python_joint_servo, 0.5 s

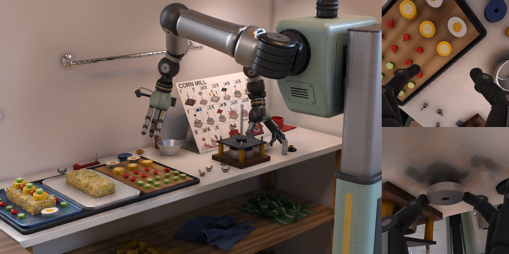R joints 91 37 -129 66 -66 38 -117, 511 -325 36, -36 24 -90, -55 -83 0, 47, tips 0 -33 145, 23 89 140, 0 32 146, -23 86 142. L joints 107 9 -128 75 -62 11 -76, 665 130 155, 20 15 -97, 61 -79 1, 73, tips 0 46 145, 23 -102 129, 0 -45 146, -23 -103 129. Torso joints 756. Base. Camera -925 1640 748, 66 -71 -26, -73 -68 0
right.servo_j([1.581, 0.638, -2.250, 1.157, -1.147, 0.667, -2.051])
right.gripper.move(0.047)
right.move_thumb(0.000, -0.033, 0.145)
right.move_index(0.023, 0.089, 0.140)
right.move_middle(0.000, 0.032, 0.146)
right.move_ring(-0.023, 0.086, 0.142)
left.servo_j([1.862, 0.160, -2.240, 1.306, -1.088, 0.188, -1.332])
left.gripper.move(0.073)
left.move_thumb(0.000, 0.046, 0.145)
left.move_index(0.023, -0.102, 0.129)
left.move_middle(0.000, -0.045, 0.146)
left.move_ring(-0.023, -0.103, 0.129)
torso.move(0.756)
base.move(0.000, 0.000, 0.000)

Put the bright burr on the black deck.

right.servo_j([1.688, 0.879, -2.183, 1.598, -1.051, 0.094, -1.757])
right.gripper.move(0.032)
right.move_thumb(0.000, -0.016, 0.140)
right.move_index(0.023, 0.089, 0.139)
right.move_middle(0.000, 0.009, 0.140)
right.move_ring(-0.023, 0.080, 0.144)
left.servo_j([1.861, 0.160, -2.241, 1.304, -1.087, 0.188, -1.334])
left.move_index(0.023, -0.102, 0.130)
left.move_middle(0.000, -0.044, 0.146)
